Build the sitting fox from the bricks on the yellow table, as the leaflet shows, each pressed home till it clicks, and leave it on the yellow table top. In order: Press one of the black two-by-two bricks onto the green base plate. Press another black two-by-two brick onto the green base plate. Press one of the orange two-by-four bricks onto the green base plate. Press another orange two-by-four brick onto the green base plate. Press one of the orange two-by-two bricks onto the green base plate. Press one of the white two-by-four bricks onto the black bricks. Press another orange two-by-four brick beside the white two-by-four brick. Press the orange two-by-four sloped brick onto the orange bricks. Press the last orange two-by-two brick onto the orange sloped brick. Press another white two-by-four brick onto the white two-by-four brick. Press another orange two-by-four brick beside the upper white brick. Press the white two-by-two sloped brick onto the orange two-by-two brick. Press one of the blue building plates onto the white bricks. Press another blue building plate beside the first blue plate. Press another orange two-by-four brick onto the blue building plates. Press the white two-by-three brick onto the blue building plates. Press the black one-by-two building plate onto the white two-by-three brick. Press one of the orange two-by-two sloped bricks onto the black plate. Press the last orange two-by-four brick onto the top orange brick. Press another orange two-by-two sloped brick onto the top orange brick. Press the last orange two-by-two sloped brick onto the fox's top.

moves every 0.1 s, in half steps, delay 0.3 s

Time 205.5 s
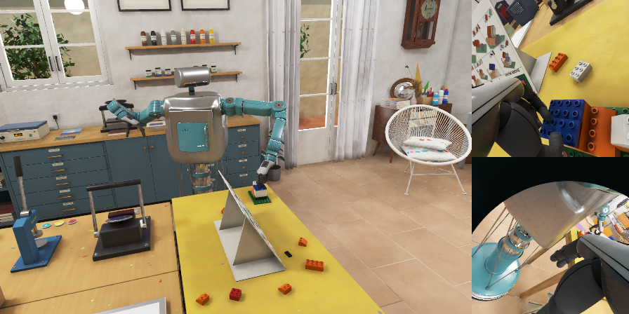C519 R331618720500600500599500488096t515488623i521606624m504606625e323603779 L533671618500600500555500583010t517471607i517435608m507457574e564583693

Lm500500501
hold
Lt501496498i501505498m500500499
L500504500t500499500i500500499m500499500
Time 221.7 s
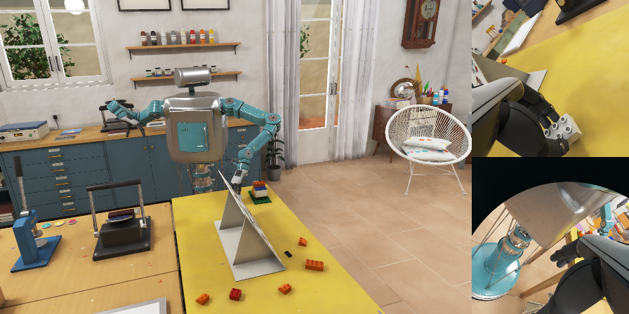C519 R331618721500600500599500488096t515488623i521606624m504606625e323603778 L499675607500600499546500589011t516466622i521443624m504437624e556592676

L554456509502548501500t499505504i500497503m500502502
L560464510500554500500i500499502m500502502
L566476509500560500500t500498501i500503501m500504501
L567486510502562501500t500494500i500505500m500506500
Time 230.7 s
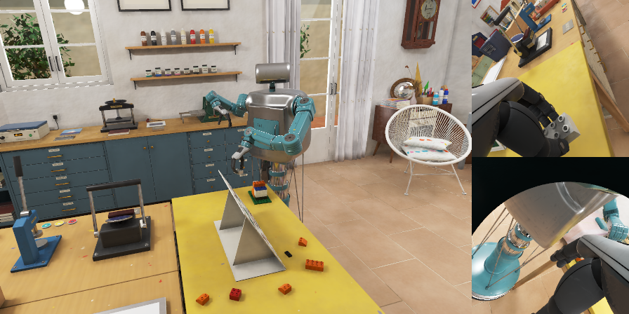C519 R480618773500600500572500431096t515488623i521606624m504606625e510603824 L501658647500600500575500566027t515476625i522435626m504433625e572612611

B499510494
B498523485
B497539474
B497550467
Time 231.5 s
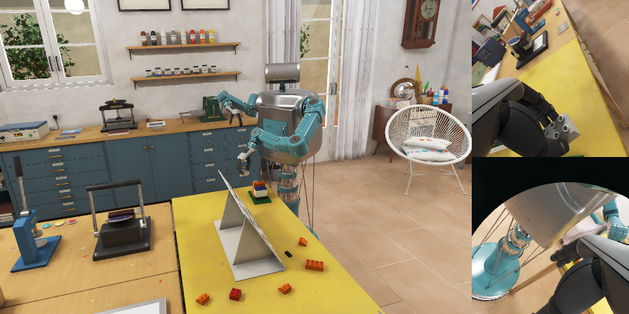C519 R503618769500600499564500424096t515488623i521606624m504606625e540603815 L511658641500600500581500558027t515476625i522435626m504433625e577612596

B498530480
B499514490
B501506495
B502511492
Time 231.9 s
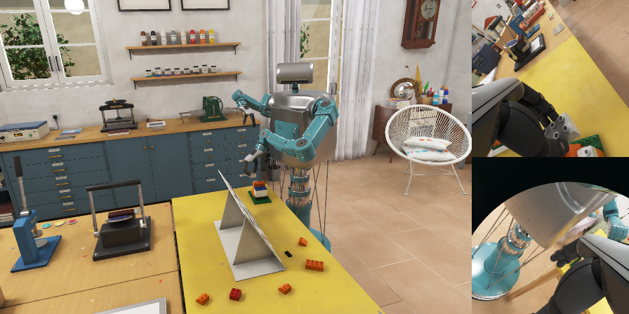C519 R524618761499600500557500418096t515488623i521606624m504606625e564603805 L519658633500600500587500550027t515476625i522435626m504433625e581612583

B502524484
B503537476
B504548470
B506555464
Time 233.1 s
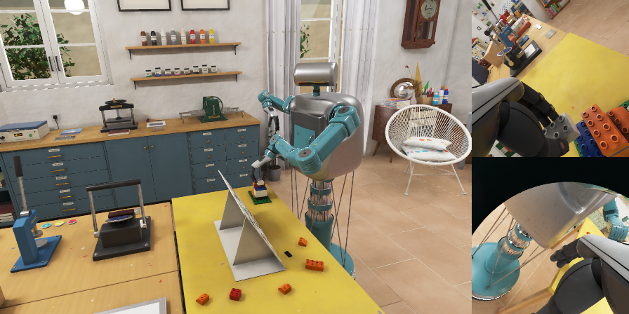C519 R567618726499600500533500406096t515488623i521606624m504606625e615603759 L528658603500600500597500525027t515476625i522435626m504433625e575612540

B502522485
B501510493
hold
hold
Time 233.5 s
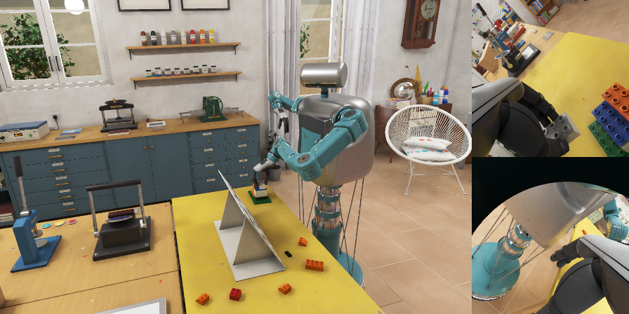C519 R577618714499600500526500403096t515488623i521606624m504606625e627603743 L529658595500600500598500518027t515476625i522435626m504433625e571612528

hold
hold
hold
hold
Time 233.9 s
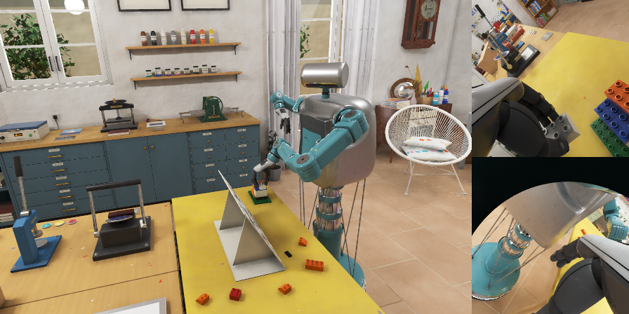C519 R577618714500600500526500403096t515488623i521606624m504606625e627603743 L529658595500600500598500518027t515476625i522435626m504433625e571612528

L500500539
L501502575
L502510582
L501516563
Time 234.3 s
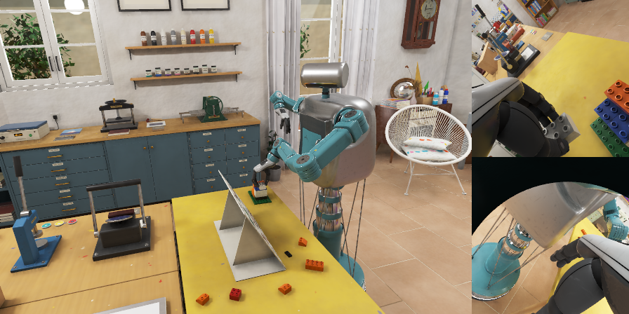C519 R577618714500600500526500403096t515488623i521606624m504606625e627603743 L529658595500600500598500518027t515476625i522435626m504433625e570612530

L500512534
L501504512
hold
hold
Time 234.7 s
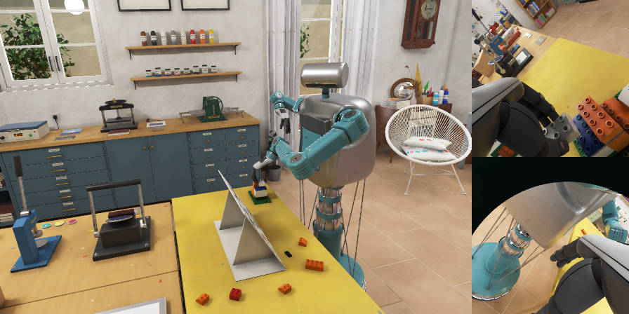C519 R577618714500600500526500403096t515488623i521606624m504606625e627603743 L529660610501600500598500518027t515476625i522435626m504433625e566616543

hold
L498506501500494500500e498498504
L498512501502488499500
L498516501t503483496m500504499
L500518500
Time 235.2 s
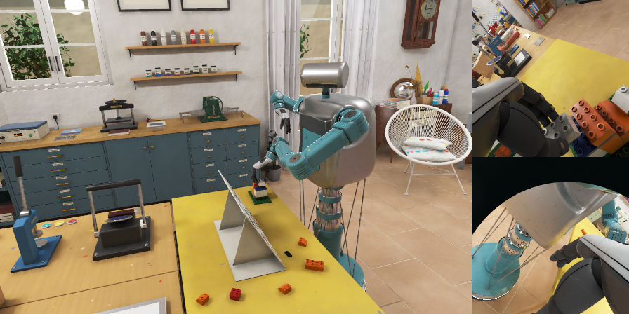C519 R577618714500600500526500403096t515488623i521606624m504606625e628603743 L529661611500600500598500518027t515476625i522435626m504433625e566616544

L500518500
L501516502
L500512503
L498508501
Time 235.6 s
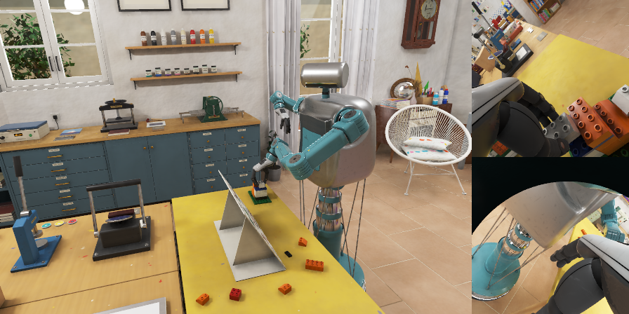C519 R577618714500600500526500403096t515488623i521606624m504606625e628603743 L529664611501600501597499523027t515476625i522435626m504433625e567617545

L499506498
L499506498
L500504500
hold
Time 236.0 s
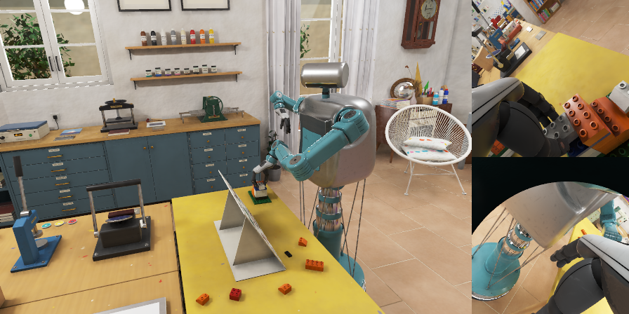C519 R577618714500600500526500403096t515488623i521606624m504606625e628603743 L529666611501600501597499523027t515476625i522435626m504433625e568618545

hold
L500506500t503476493i499516495m500506498
L500510500t504471490i499520493m500508497
L500514500t504470490
L500516500
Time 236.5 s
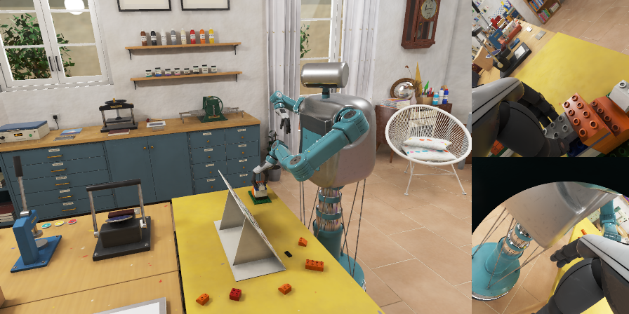C519 R577618714500600500526500403096t515488623i521606624m504606625e628603743 L529667611501600501597499523026t515475625i522435626m504433625e568618545

L500518500
L500522500
hold
Lt504471490i498520493m500509497
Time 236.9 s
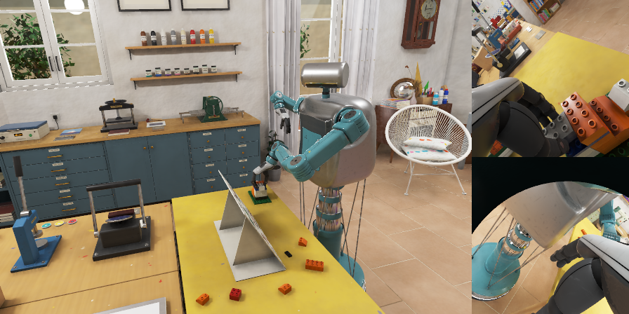C519 R577618714499600500526500403096t515488623i521606624m504606625e628603743 L529668612500600501597500523026t514475624i522435626m504434625e568619545

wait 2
L500510497
L502500496t503478494i499515495m500506498
L500500497t501492499i500505499m500502500
L502500499t500501500i500499500m500500499
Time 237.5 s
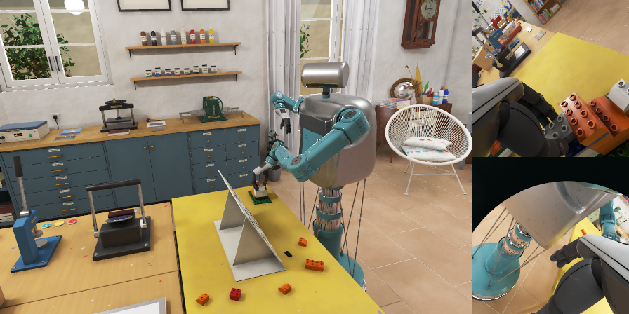C519 R577618714499600500526500403096t515488623i521606624m504606625e628603743 L528668612500600501597499523026t514475624i521436626m504434625e568619545

Lt500501500m500499500
Lt500501500i500498500m500498500
Lt500502500i500498500m500498500
Lt500505500i500493500m500494500
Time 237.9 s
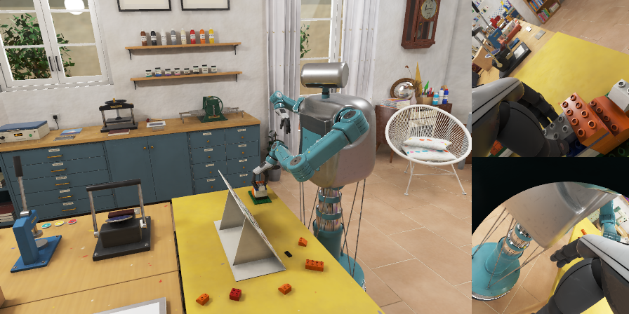C519 R577618714500600500526500403096t515488623i521606624m504606625e628603743 L529667611501600501597499523029t514477625i521434626m504433625e568619545

Lm500495500
Lt501501500
hold
L500498500t501498500
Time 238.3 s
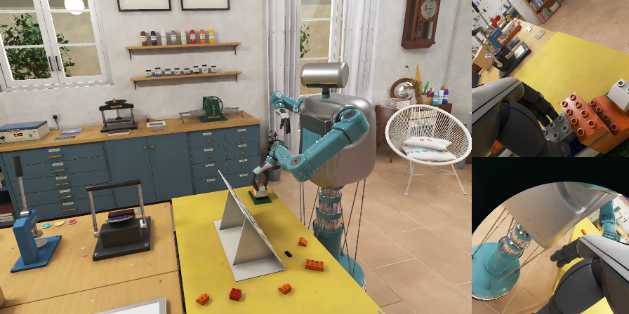C519 R577618714500600500526500403096t515488623i521606624m504606625e628603743 L529668611501600501597499523039t514482625i521428626m504428625e568619545

L500480500e492488499
L500464500e488482496
L500472500
L500490500
hold
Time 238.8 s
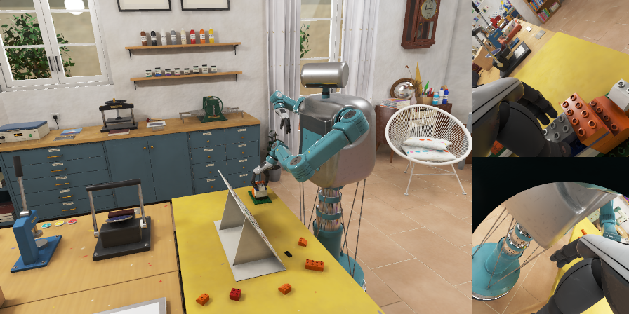C519 R577618714500600500526500403096t515488623i521606624m504606625e628603743 L529665611501600501597499523039t515480625i521426626m504427625e567617545

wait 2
Lt500503501i499495501m501504498
Lt500513501i498485501m501517488
Lt501523500i496475499m502529468
Lt501526498i496476497m502523459
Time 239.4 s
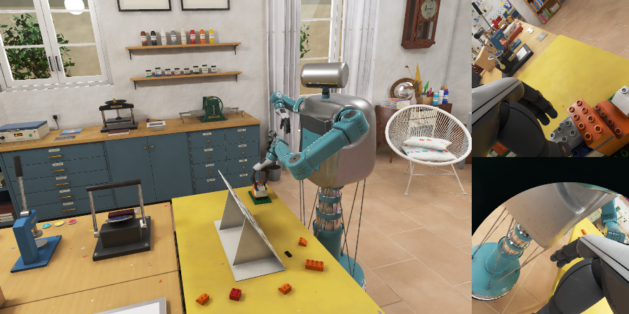C519 R577618714500600500526500403096t515488623i521606624m504606625e627603743 L529662611501600501597499523039t515480625i521426626m504427625e566617545

Lt500520497i496484497m502511465
Li498492498m501503484
Lt500505499m500501494
Lm500500497
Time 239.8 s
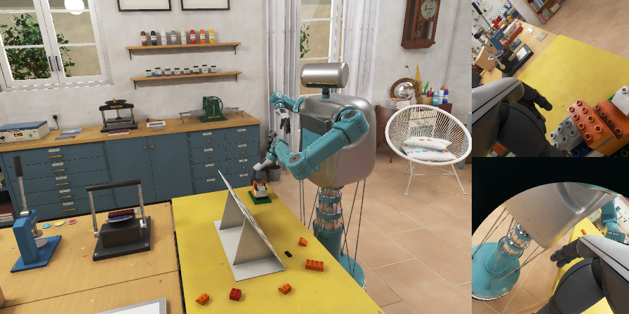C519 R577618714500600500526500403096t515488623i521606624m504606625e627603743 L529662611501600501597499523062t515505625i517399625m506456587e566617545

hold
L501500494t500492502i500502501
L505506465500510500500t500488502i500508502m500500499
L509512430500524500500t500488501i500511502
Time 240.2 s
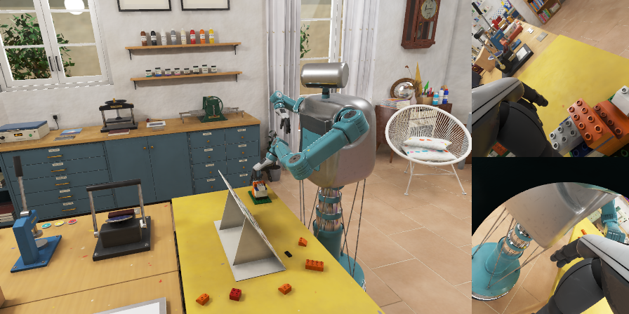C519 R577618714500600500526500403096t515488623i521606624m504606625e627603743 L529662611501600501597499523072t515512623i515394624m506457576e566617545

L513516400501534502500t500490499i500512501e546476377
L517516385501538502500t500491494i500511495e562462363
L520518379500540500500t500490487i500510490e580454363
L520518376499542498500t500489484i500510484e592450377
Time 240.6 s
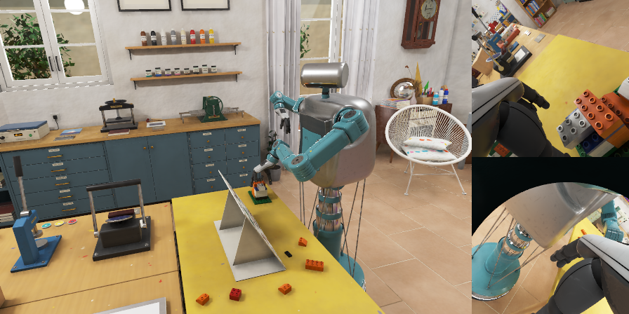C519 R577618714500600500526500403096t515488623i521606624m504606625e628603743 L530664602500600501599499512055t515500625i515404626m506456574e572614529

L520520376499542498500t501491487i501510486e599446394
L518520377502540499500i500503492e597440412
L517520375502540499500t500497497i500503497
L518518380500542500500t500498499i500503499
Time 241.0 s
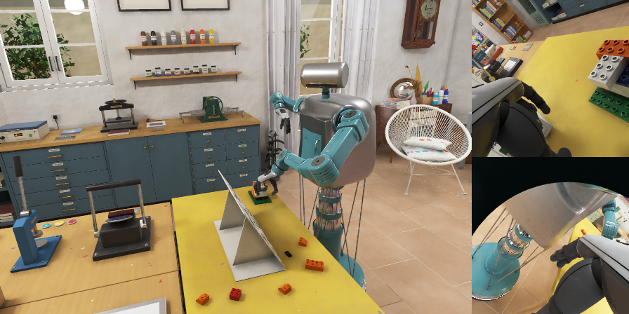C519 R577618714500600500526500403096t515488623i521606624m504606625e628603743 L535668573500600500598500479031t516485609i516421610m506456574e590604503

L516516391500538500500t500496499i501505499m500500498
L514514405502532499500t500499500i500501500m499500500
L513512415500530500500m500500501
L510510424500526500500m500500501e507458493
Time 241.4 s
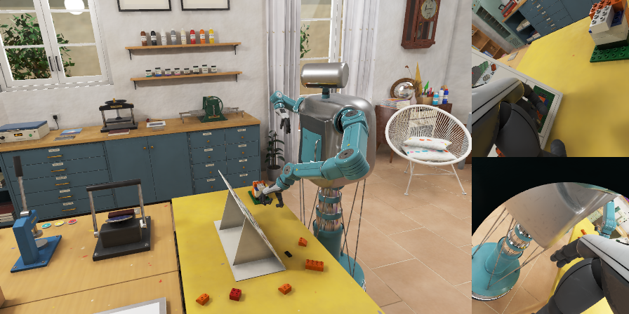C519 R577618714500600500526500403096t515488623i521606624m504606625e627603743 L538672551500600500589500455026t516482606i516425607m506456574e607592492

L509510430500522500500e511482495
L508510435500522500500e524510495
L513512428499526498500e532532497
L515514406500534500500
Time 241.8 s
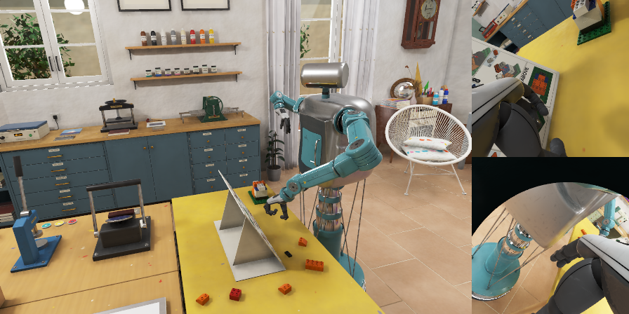C519 R577618714500600500526500403096t515488623i521606624m504606625e628603743 L541674533500600500579500438025t516481606i516425607m506457574e610584489

L518518390500540500500
L517516385501542502500
L516518394501538502500
L513524418500528500500
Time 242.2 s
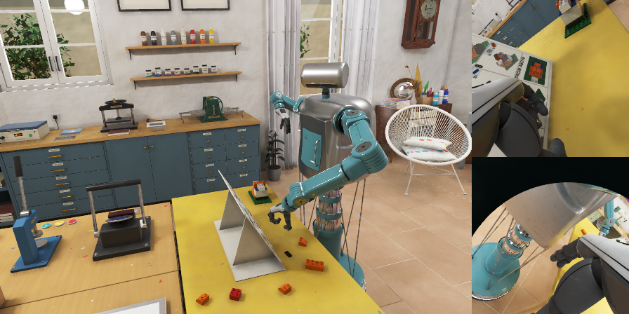C519 R577618714500600500526500403096t515488623i521606624m504606625e627603743 L544678512500600500562499421025t516481606i516425607m506456574e615591489

L508524448499518498500
L503514476497508500500
hold
hold
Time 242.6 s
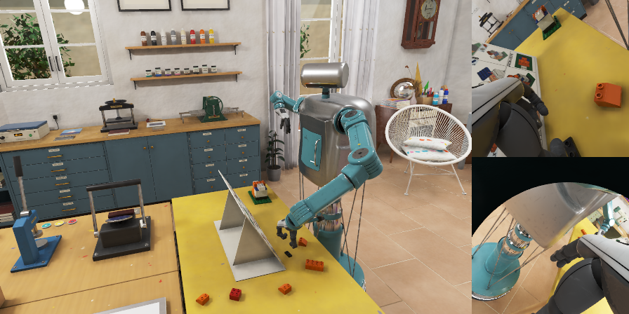C519 R577618714500600500526500403096t515488623i521606624m504606625e627603743 L547681496500600501545501411025t516481606i516425607m506456574e610597492

hold
L500522500500500500500
L500542500
L500548500e474526516
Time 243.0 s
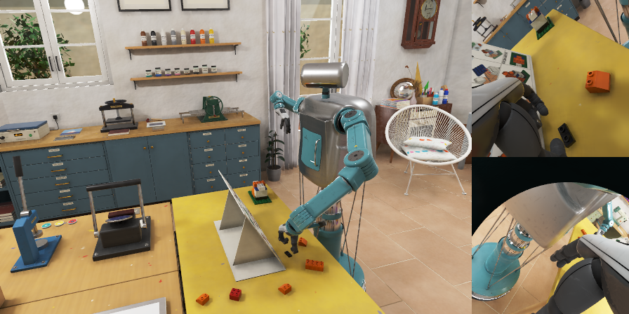C519 R577618714500600500526500403096t515488623i521606624m504606625e627603743 L547682494500600500543500410025t516481606i516425607m506456574e609597492

L499538498
L499522498
hold
L500502500
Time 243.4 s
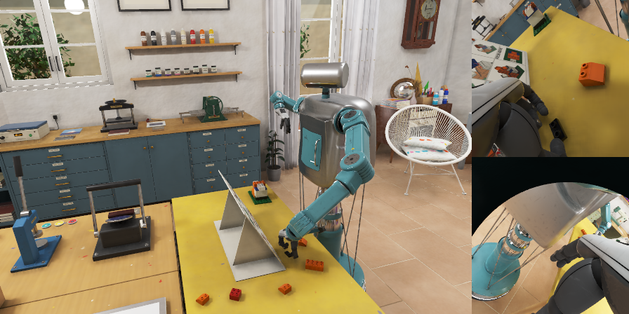C519 R577618714500600500526500403096t515488623i521606624m504606625e627603743 L547690493500600500543500410025t516481606i516425607m506456574e605602495

Lt500498500i500502501
Lt501496500i501504501
Li501504501
Li500505500
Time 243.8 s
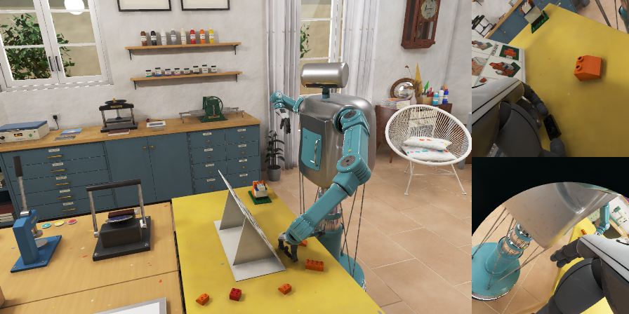C519 R577618714500600500526500403096t515488623i521606624m504606625e627603743 L547692494500600500543500410024t516481606i516426607m506456574e605603495

Li500505500
Lt500497500i500505500
Lt500497500i501504500
Lt500501500i500501500
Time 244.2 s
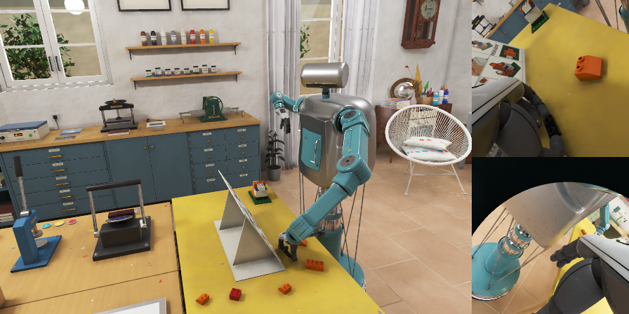C519 R577618714500600500526500403096t515488623i521606624m504606625e627603743 L547692494500600500543500410018t517477606i517431607m506456574e605603495

Lt500499499i500502499m500500498
L500496500t500497499i500504499m500500497
L500488500t500495499i501504499m500500497
L500478500t500494499i501506499m500500497
L500476500i501507498m500500497
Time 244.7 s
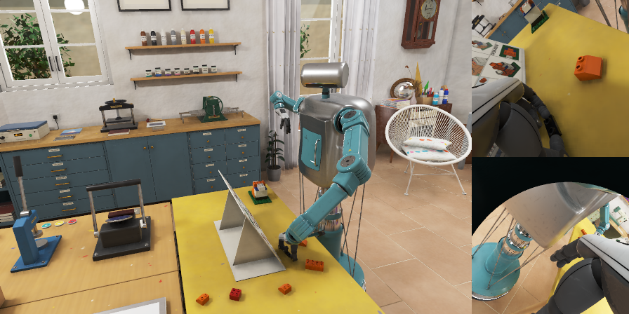C519 R577618714500600500526500403096t515488623i521606624m504606625e627603743 L547691494500600500543500410016t517476606i517433607m506456573e605602495

L500484500m500500497
Lm500500497
Lm500500497
hold
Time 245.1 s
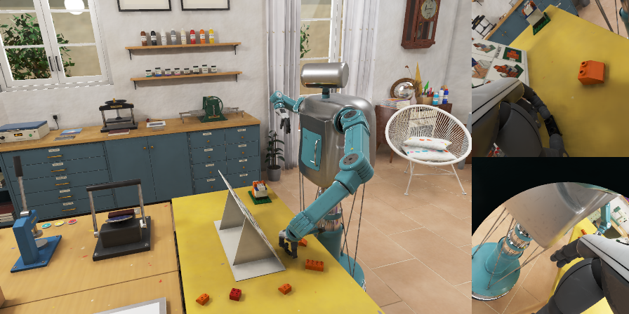C519 R577618714500600500526500403096t515488623i521606624m504606625e627603743 L547688494500600500543500410015t517475607i517433608m506456569e607600494

Lm500500497
L500490510500498500500
L496470525500492500500
L493460549500484500500t501494497m500499498
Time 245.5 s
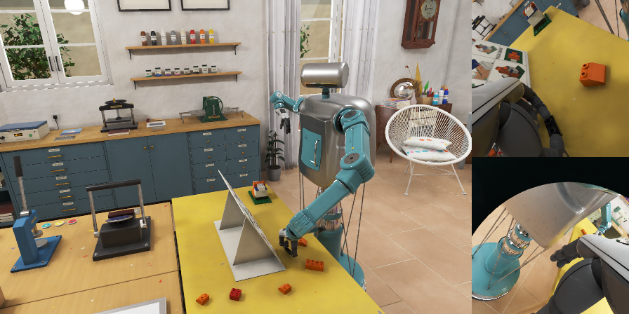C519 R577618714500600500526500403096t515488623i521606624m504606625e627603743 L547687494500600500543500410015t517475607i517433608m506456566e607600494

L490468576500474500500
L487478592502468499500e525470487
L486482598502468499500
L486484595500468500500
